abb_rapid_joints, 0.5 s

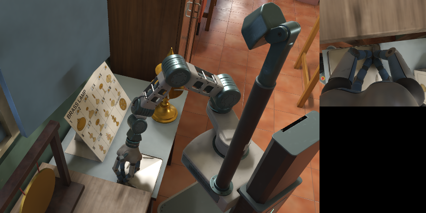R joints 19 -88 51 104 -23 7 86, 255 409 26, -27 40 -88, 93 -11 -34, 13, tips 0 -17 158, 17 0 158, 0 16 156, -15 0 157. Torso joints 570. Base. Camera -376 748 1217, 55 -43 -72, -56 -83 7
MoveAbsJ [19.1,-87.8,51.5,104.3,-23.4,6.5,85.6], vmax, fine, tool0;
g_MoveTo 13.2;
Set_thumb [0.0,-16.6,157.8];
Set_index [16.8,0.0,157.9];
Set_middle [0.0,15.6,156.5];
Set_ring [-15.3,0.0,156.6];
Set_torso [569.6];
Set_base [0.0,0.0,0.0];

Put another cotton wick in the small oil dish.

MoveAbsJ [19.0,-87.8,51.7,104.3,-23.4,6.4,85.5], vmax, fine, tool0;
g_MoveTo 5.0;
Set_thumb [0.0,-17.1,158.0];
Set_index [16.7,0.0,157.9];
Set_middle [0.0,7.6,152.9];
Set_ring [-6.0,0.5,152.6];
